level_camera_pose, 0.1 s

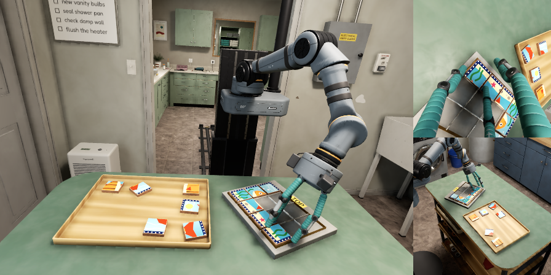R 217 421 459, -47 86 -21, -78 -52 -36, 76. Base. Camera 475, 2 37 93, 100 -6 0
R554605365453586479422448464076 B500500500

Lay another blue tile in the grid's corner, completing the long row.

R554605365453586479422449464076
